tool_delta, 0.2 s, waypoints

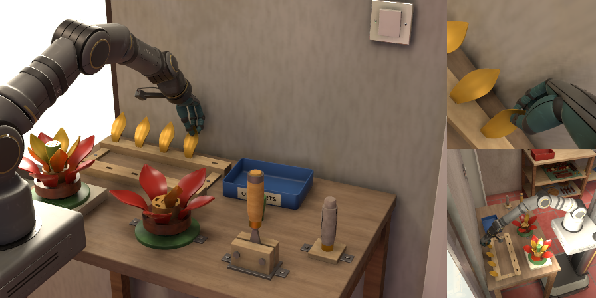R -82 711 1585, 15 98 -13, 43 5 90, 0, tips 14 35 103, 18 48 104, 4 46 101. Base. Camera 1592, -1 43 90, 100 1 0

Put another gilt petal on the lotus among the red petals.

R495493477509500498500t501506498i500495498m501496498 B500501500
